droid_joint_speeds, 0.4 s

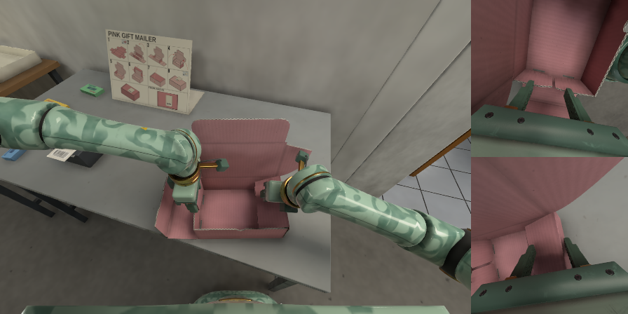R joints 38 37 -61 129 62 -109 108, 395 -112 858, 40 16 -90, 1 -99 -17, 56. L joints 94 31 -112 117 99 -83 23, 383 113 868, 2 0 -100, -100 1 -2, 60. Torso joints 328. Base. Head 0 52. Camera 144 -1 1357, 62 0 -79, 0 -100 0

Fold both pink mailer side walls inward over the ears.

[0.05, -0.23, -0.24, -0.24, -0.01, -0.59, 0.22, 0.61, 0.00, 0.00, 0.00, 0.00, 0.00, 0.00, 0.00, 0.44, 0.000, 0.000, 0.000, 0.000, 0.00, 0.00]
